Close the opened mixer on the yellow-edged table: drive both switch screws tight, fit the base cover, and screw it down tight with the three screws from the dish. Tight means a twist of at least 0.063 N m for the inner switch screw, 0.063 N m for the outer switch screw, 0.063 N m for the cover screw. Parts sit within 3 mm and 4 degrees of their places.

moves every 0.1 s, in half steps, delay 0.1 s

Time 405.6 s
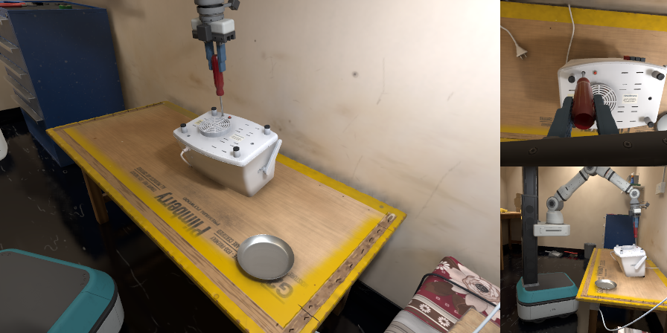C531 R476555464508599510588498453025e404452410

R500500500491384486500
R501500501491384486500
R501500501490384488500
R501500501490384488500
R501500501490384488500
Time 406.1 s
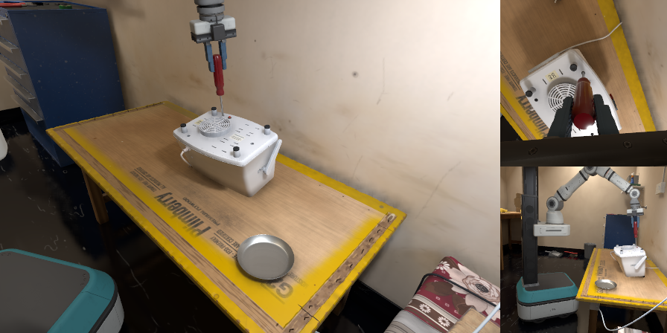C531 R476555465509599510583487554025e404451411

R500500500490384488500
R500500500490384488500
R499500501491384486500
R499498501490384488500
R500498503490384488500
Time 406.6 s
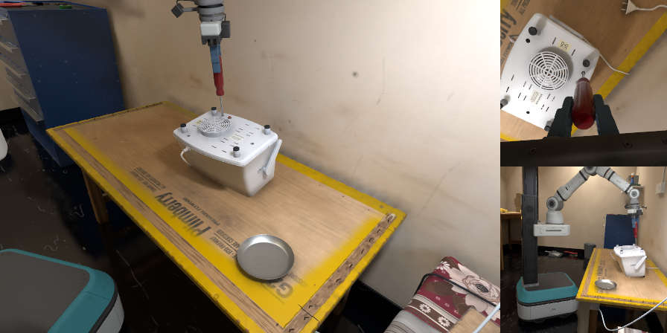C531 R476555465509599511491490599025e404451410

R500500500490386488500
R500500500490386488500
R500500500490384488500
R500500500490384488500
R499500499490384488500
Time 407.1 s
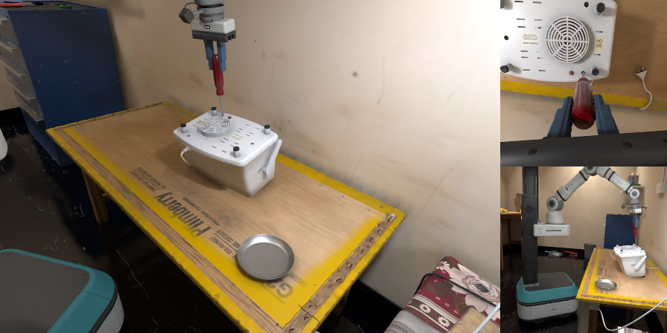C531 R476555465508599511408503540025e404452411

R499500499490384488500
R500498500490384488500
R500498500490384488500
R499500499490384488500
R499500499491384486500
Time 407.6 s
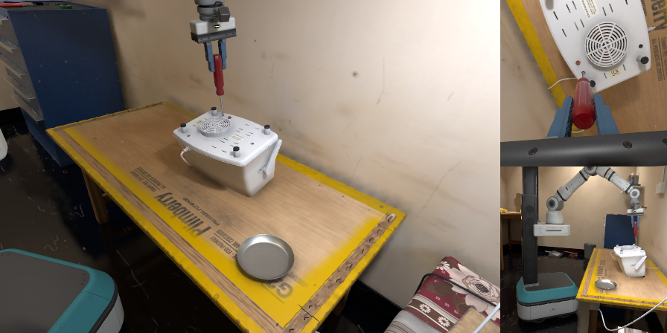C531 R476555465508599511422513439025e404452411

R500498500491384486500
R501498499490386488500
R501500499490390488500
R501500499493414490500
R500500500495444493500
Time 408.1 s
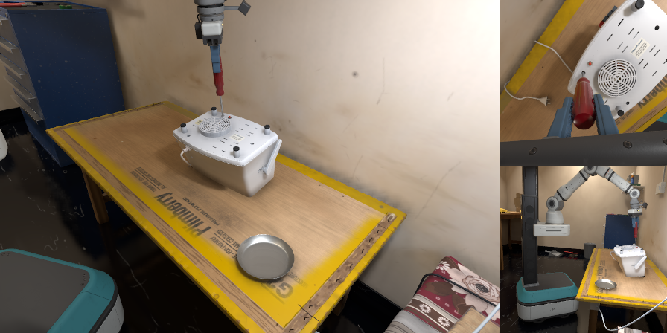C531 R476555464508599511514509401025e404452410

R501504501498472496500
R501508501500490497500
hold
hold
R500508500504550504500
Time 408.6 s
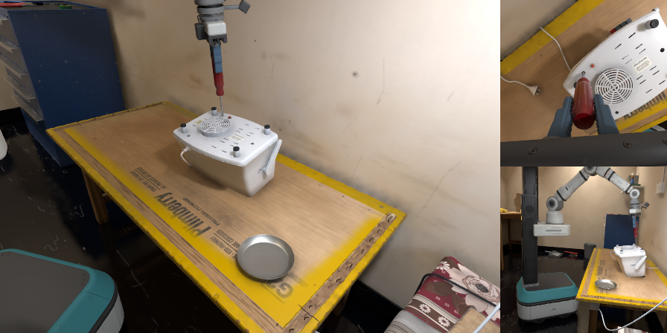C531 R476555464508599511532507405025e404452411

R499508501509598508500
R499508501512618511500
R501508501510622512500
R501508501512622514500
R501508501512622514500
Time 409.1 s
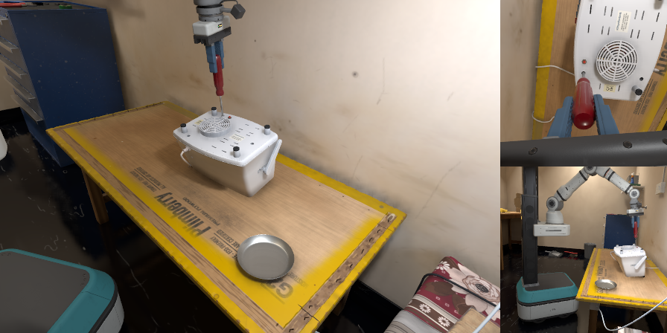C531 R476556465508599511446514417025e404451411

R500508503513622512500
R500508503512622514500
R501508501512622514500
R501508501512622514500
R501508501513622512500
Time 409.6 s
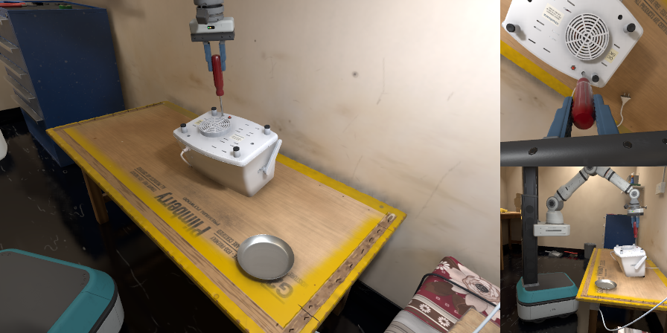C531 R476556465509599511401507512025e404452411

R501508501513620512500
R501508501513620512500
R501508501513622512500
R501508501513622512500
R501508501513622512500
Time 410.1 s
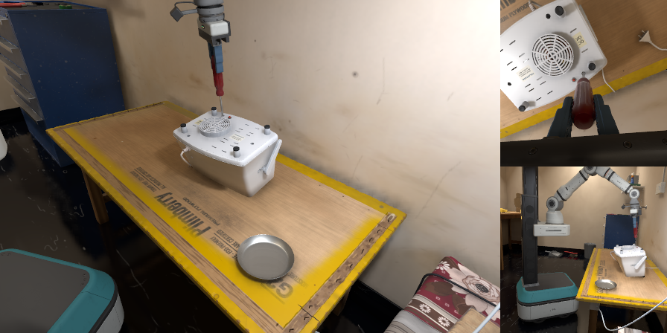C531 R476556465509599511465493593025e404451411

R501508501513622512500
R501508501513622512500
R501508501513622512500
R501508501513622512500
R501508501513622512500
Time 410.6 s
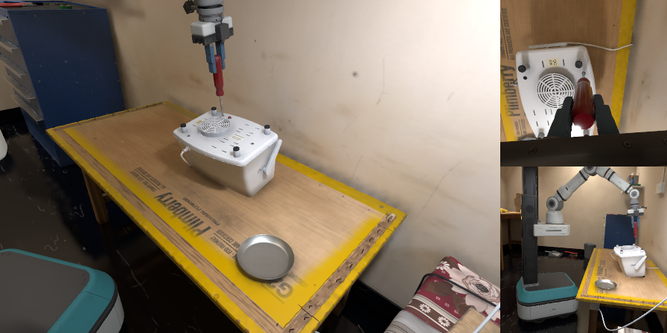C531 R476556464509599511568486572025e404452411

R501508501513622512500
R501508501513622512500
R501508501512622511500
R501508501512622511500
R501508501512614511500
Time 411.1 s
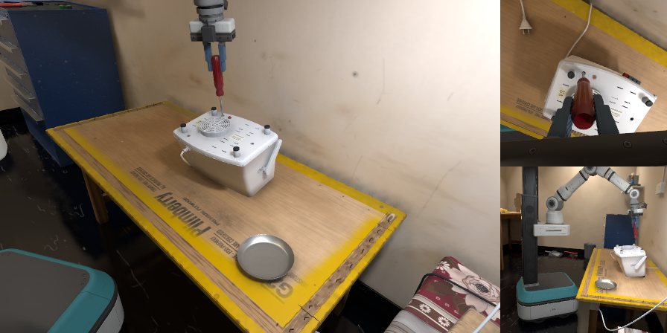C531 R476556464509599510596495471025e404452411

R500504500507572507500
R500500500501522501500
R500498500497460494500
R501498499493412490500
R501498501490390488500
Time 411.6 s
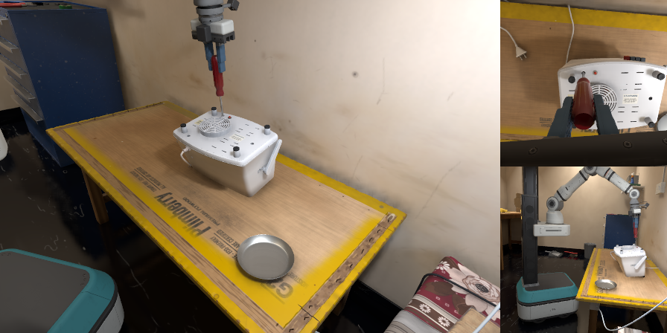C531 R476556464509599511588497453025e404451411

R501500501490386488500
R501500501490384488500
R500500500490384488500
R500500500490384488500
R501500501490384488500
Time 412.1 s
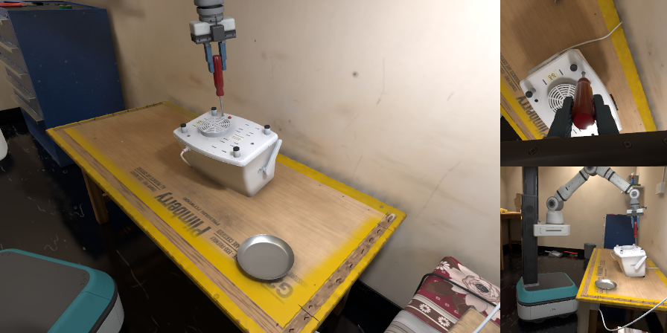C531 R476556464509599510583487554025e404451411

R501498501490384488500
R500498500490384488500
R499500501491384486500
R499500501490384488500
R500500503490384488500
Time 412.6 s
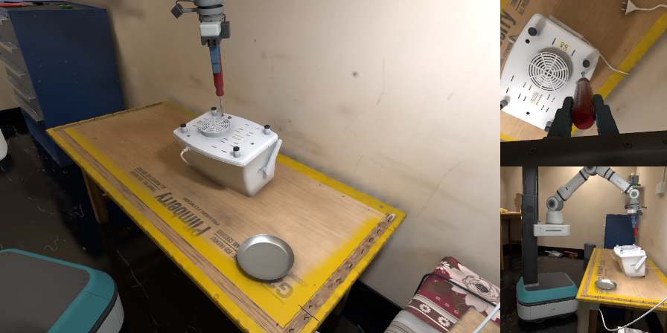C531 R476556465509599511491490599025e404451410

R500500500490384488500
R500500500490384488500
R500500500490384488500
R499500501490384488500
R497500500490384488500
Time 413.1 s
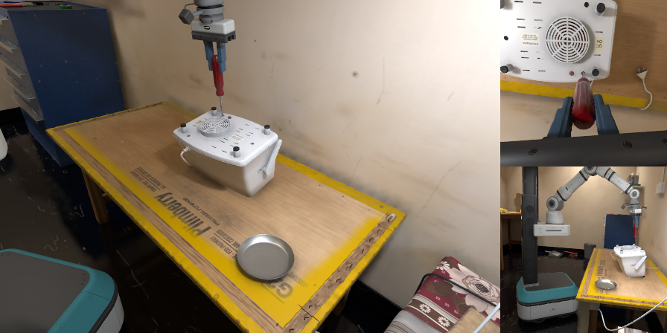C531 R476556465509599511408504540025e404452411

R499500499490384488500
R499500499490384488500
R500498500490386488500
R500498500490384488500
R500500500490384488500
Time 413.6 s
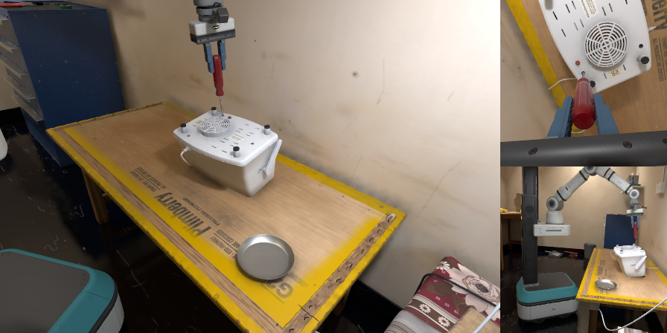C531 R476556465509599511422514439025e404451411

R500500497490384488500
R501500499490384488500
R500498500490390488500
R500498500493414490500
R500500500495444493500
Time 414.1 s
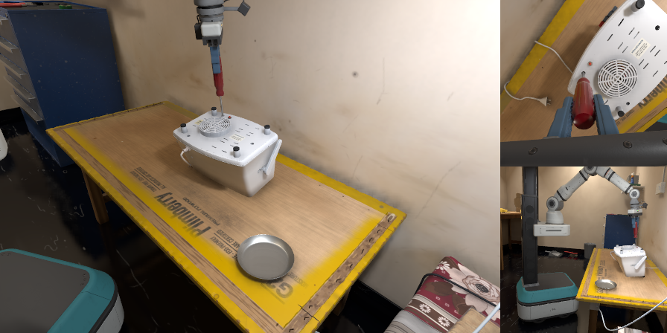C531 R476556465509599511513509401025e404452411

R501504499497472497500
R501508501
hold
R500508500
hold
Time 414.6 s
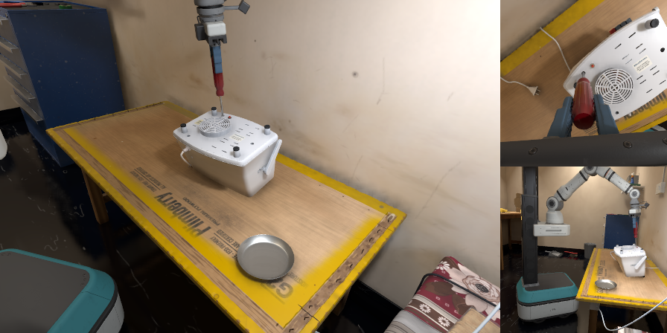C531 R476556465508599510532507405025e404452411

hold
R501508501506550505500
R501508501510598510500
R500508503510618512500
R500508503510620512500
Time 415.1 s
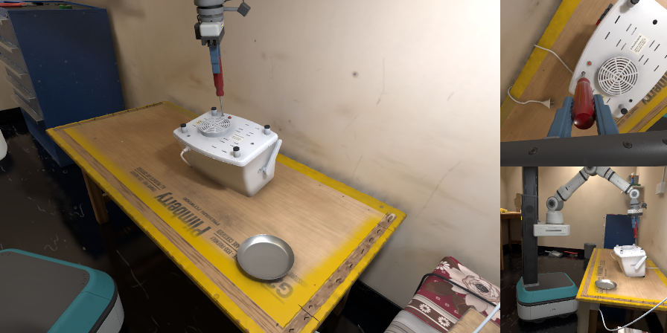C531 R476556465508599511487512401025e404452411

R500508503512622514500
R500508500513622512500
R500508503512622514500
R500508503512622514500
R500508503512622514500
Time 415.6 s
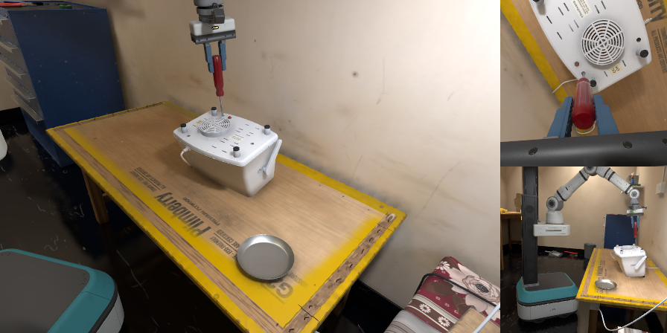C531 R476556465509599511406512468025e404452411

R501508501513622512500
R501508501513622512500
R501508501513622512500
R501508501513622512500
R501508501513620512500
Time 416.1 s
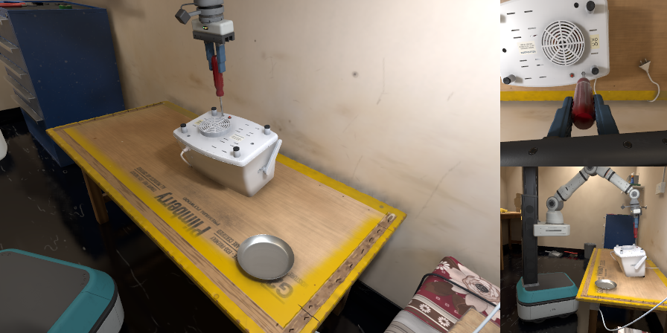C531 R476556465509599511429499570025e404452411

R501508501513620512500
R501508501513622512500
R501508501513622512500
R501508501513622512500
R501508501513622512500
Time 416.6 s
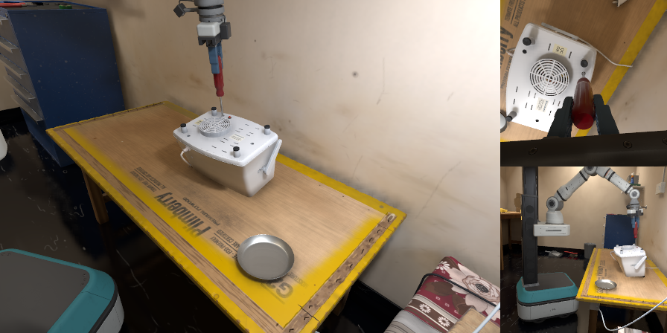C531 R476556465509599510530487595025e404452411

R501508501513622512500
R501508501513622512500
R501508501513622512500
R500508500513622512500
R500510500512622511500
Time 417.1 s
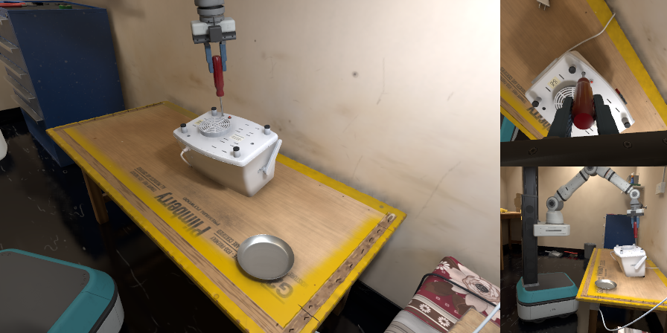C531 R476556465508599510598490515025e405452411

R499508501512622511500
R500508503512614511500
R501504501507574507500
R500500500503522503500
R500498500497460494500
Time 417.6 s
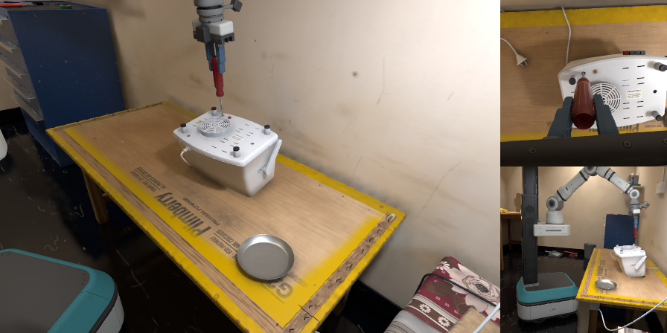C531 R476556465508599510576500435025e404452411

R500498500493412490500
R501498501490390488500
R501500501490384488500
R500500500490384488500
R500500500490384488500
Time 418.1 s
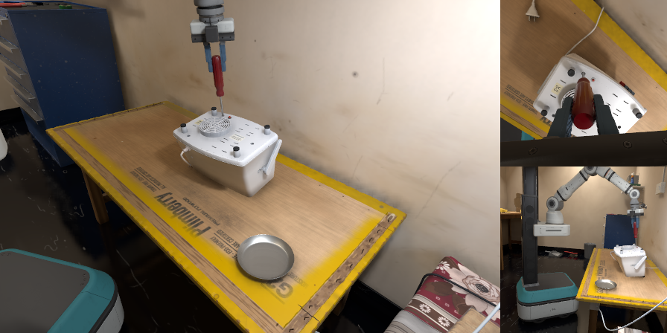C531 R476556465509599510598490514025e404452411

R501500501490384488500
R501500501491384489500
R501500501491384489500
R499500501491384486500
R499500501491384486500
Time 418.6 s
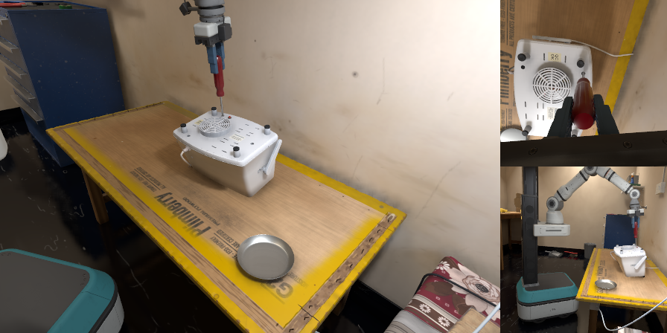C531 R476556465509599511534487593025e404452411

R499500501490384488500
R501500501491384489500
R499500501491384489500
R499500501490384488500
R499500501491384486500
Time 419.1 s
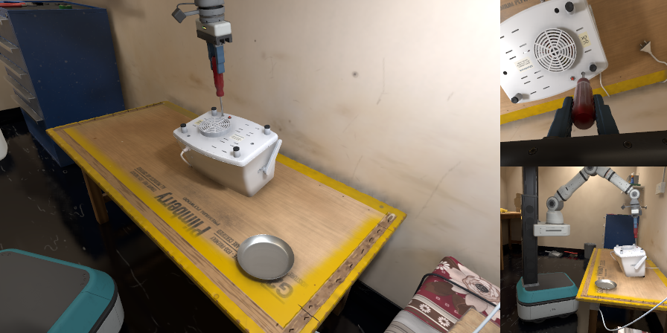C531 R476556465509599511433498575025e404452411

R500500500491384489500
R500500500491384489500
R499500501490384488500
R497500500491384486500
R499500499490384488500
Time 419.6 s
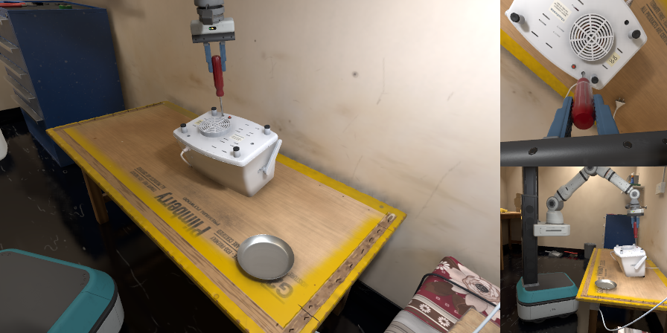C531 R476556465508599511403511477025e404452411

R500500500491384489500
R500500500490384488500
R500500500490384488500
R500500500490384488500
R501500499491390489500
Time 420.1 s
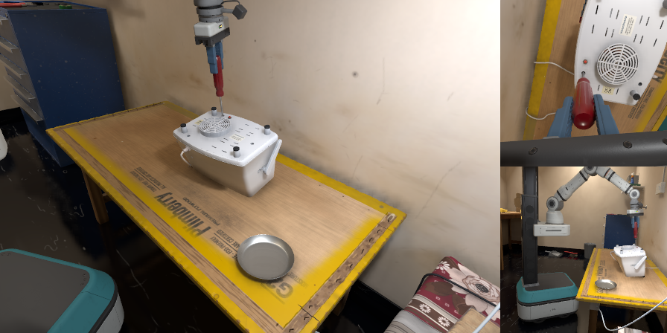C531 R476556465508599510475512404025e404452411

R501500499493414490500
R500500500495444493500
R500504500498472496500
R501508501
R501510501500498500500
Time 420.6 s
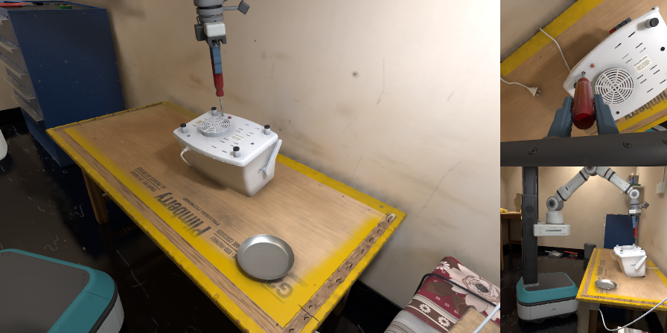C531 R476556464509599511531507405025e404452411

hold
hold
R501510501506550505500
R501510501510598510500
R500510503512618514500
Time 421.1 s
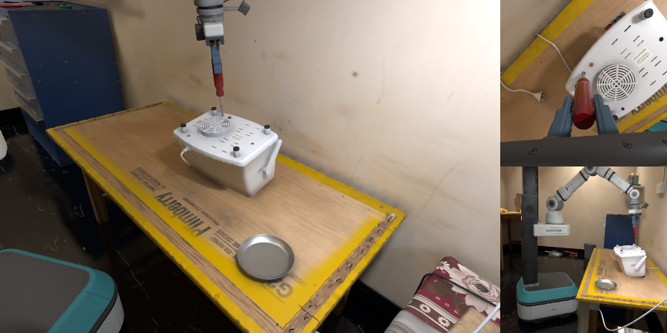C531 R476556465508599511509510401025e404452411

R500510503512620514500
R500510503512622514500
R500510503512622514500
R500510503512622514500
R500510503512622514500
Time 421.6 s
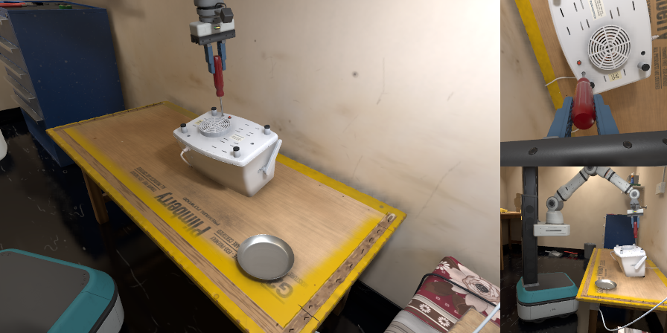C531 R476556465509599511416513448025e404452411

R500510503512622514500
R501510501512622514500
R501510501515622514500
R501510501515622514500
R500510503512622514500
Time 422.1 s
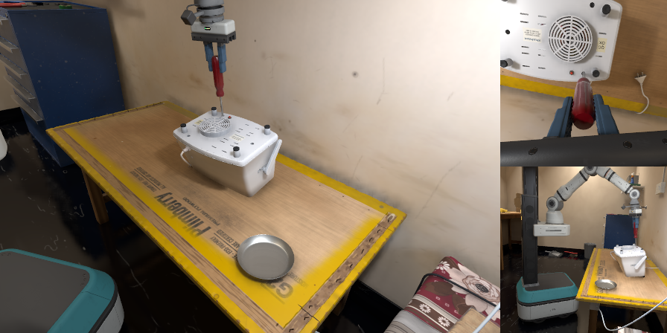C531 R476556465509599511415502553025e404452411

R500510503512622514500
R501510501513622512500
R501510501515622514500
R501510501515622514500
R501510501513622512500
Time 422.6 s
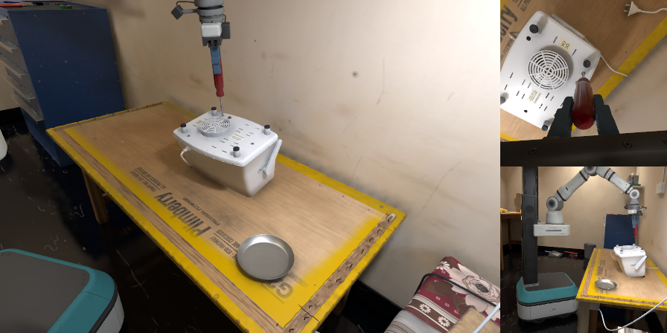C531 R476556465509599510509489599025e404452411

R501510501513620512500
R501510501513620512500
R500510503513622512500
R500510503513622512500
R500510503513622512500
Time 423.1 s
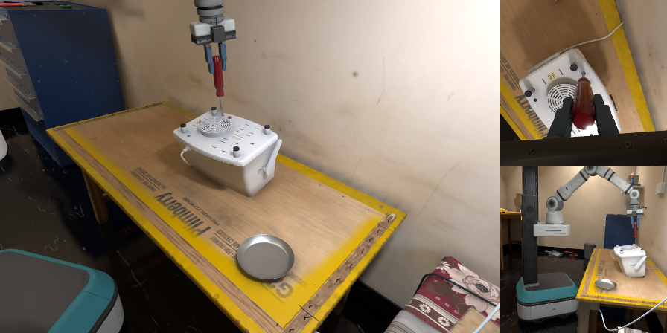C531 R476556465509599510592488536025e404452411

R501510501513622512500
R501510501513622512500
R501508501513614512500
R499504501509574508500
R499500501504522501500
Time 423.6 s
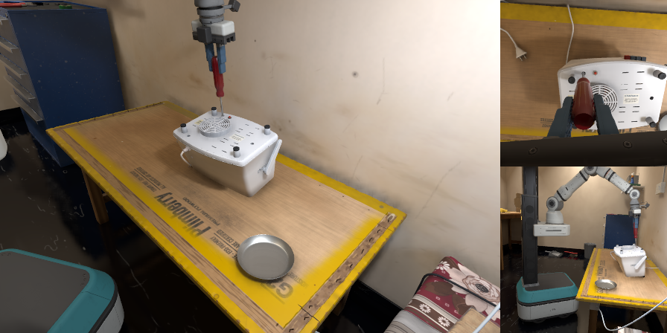C531 R476556464508599510578500438025e405452411

R499500501497460494500
R501500501493412490500
R501500501491390489500
R501500501491386489500
R501500501491384486500
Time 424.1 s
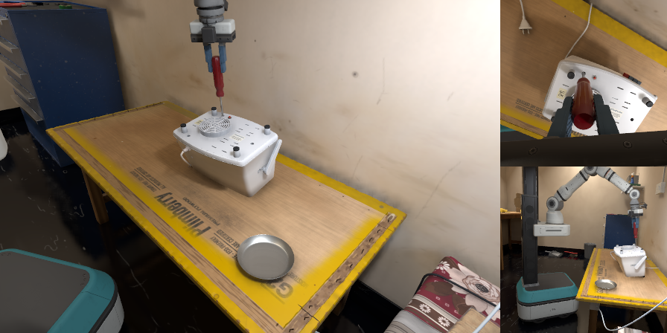C531 R476556465509599510599492492025e404452411

R501500501491384486500
R501500501491384486500
R501500501490384488500
R500500503490384488500
R500500503491384489500
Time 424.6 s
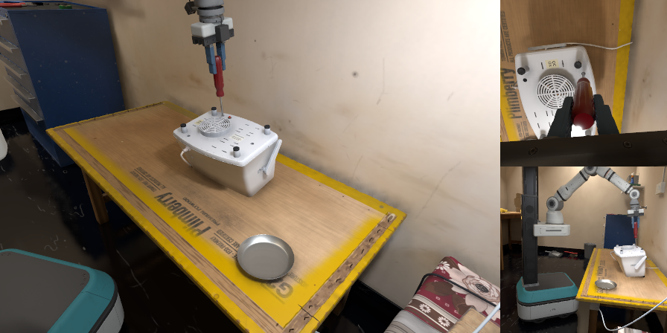C531 R476556465509599510553486584025e404452411

R499500501492384488500
R499500501492384488500
R499500501490384488500
R500500503490384488500
R500500500491384489500
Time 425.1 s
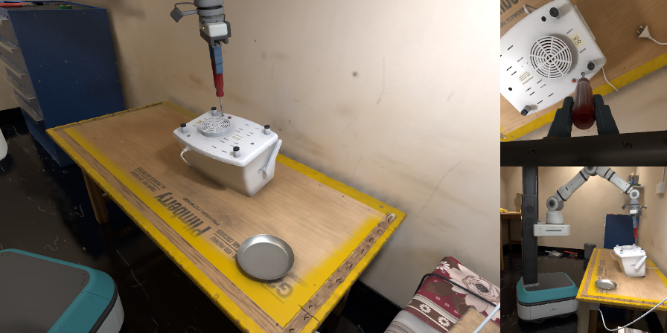C531 R476556465509599510451495587025e404452411

R500500500491384489500
R499500501490384488500
R499500501490382488500
R500500500491382489500
R499500499491384489500
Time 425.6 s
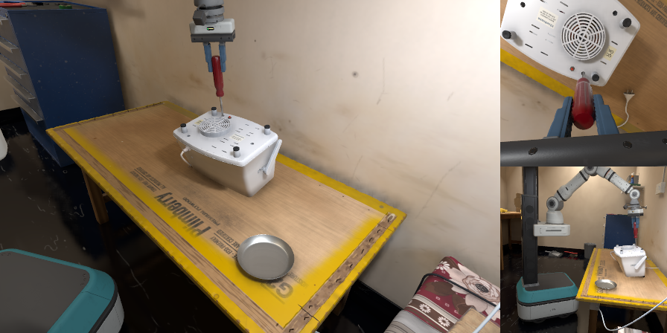C531 R476556465508599510400509498025e404452411

R497500500491384486500
R497500500491384486500
R500500500491384489500
R501500499491384489500
R500500500490384488500
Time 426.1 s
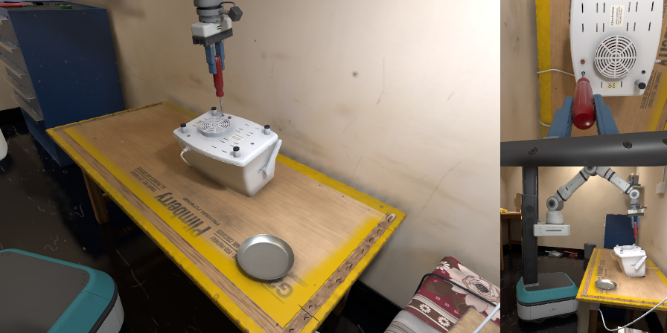C531 R476556465508599511455513412025e404452411

R500500500490390488500
R500500500493414490500
R501500499497444494500
R501504501500472497500
R501508501499490499500
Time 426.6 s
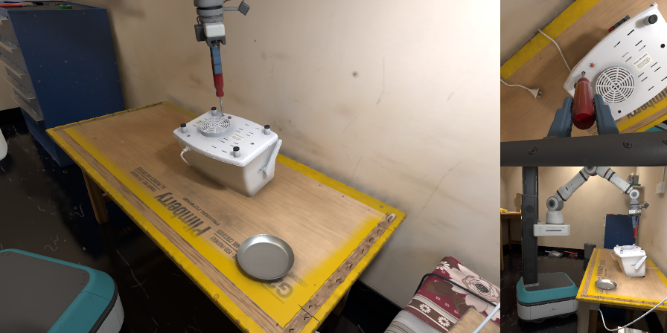C531 R476556464508599511529508405025e404452411

R500510503
R501510501
hold
hold
R501510501506550505500
R500510503510598510500
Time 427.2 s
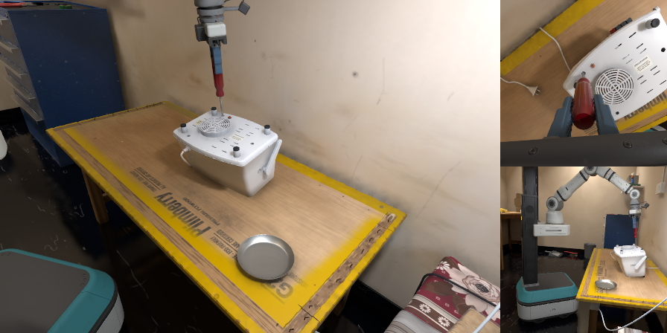C531 R476556465508599510528508404025e405452411

R499510501512618511500
R499510501512620511500
R500510503512622514500
R502510504512622514500
R500510503512622514500
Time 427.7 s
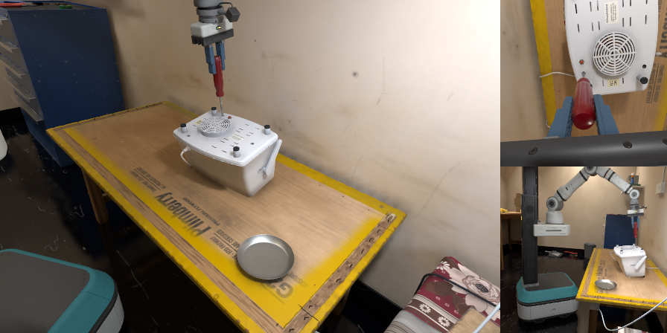C531 R476556465509599511429514431025e404452411

R500510503513622515500
R501510501513622515500
R500510503512622514500
R500510503512622514500
R500510503513622515500
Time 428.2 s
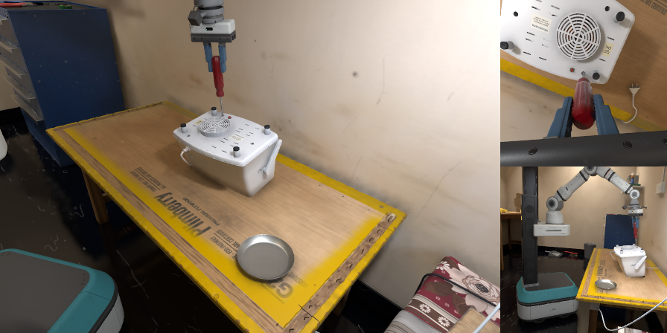C531 R476556465509599510406505533025e404452411

R501510501515622514500
R500510500515622514500
R499510501515620514500
R500510503513620515500
R500510503513622515500
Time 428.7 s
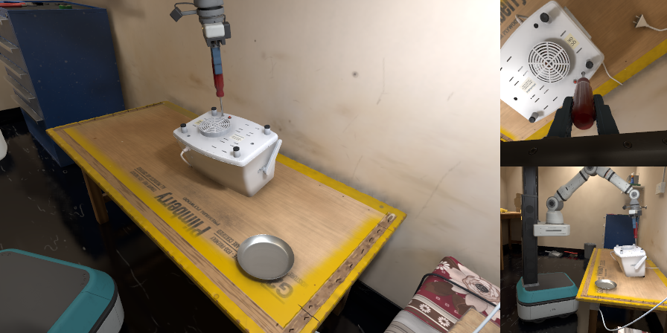C531 R476557465510599511486491599025e404452411

R500510503513622515500
R499510501515622514500
R499510501515622514500
R500510503515622514500
R500510503515622514500
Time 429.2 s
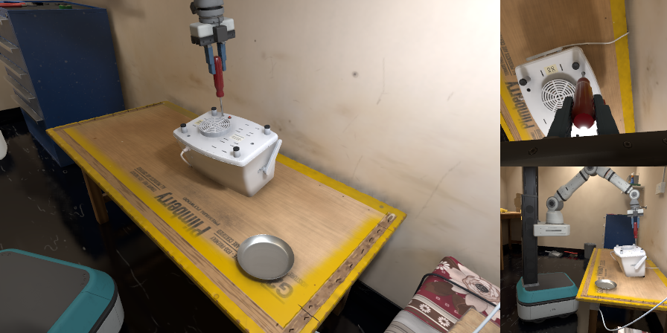C531 R476557465509599510582487555025e404452411

R500510503513622512500
R499510501513622512500
R500510503513622512500
R500508503513614512500
R500504503509572508500
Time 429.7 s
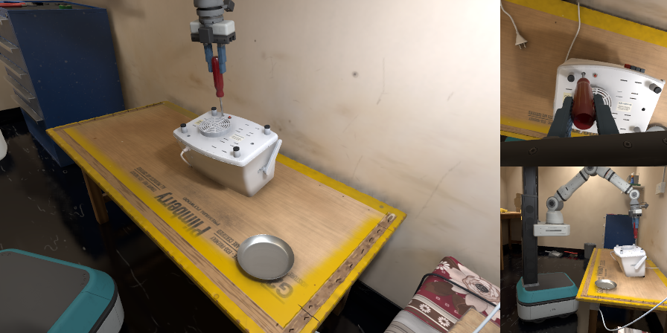C531 R476557465509599510587497451025e404452411

R500500500503520503500
R500500500498460496500
R500500500493412490500
R501500501490390488500
R501500501490386488500
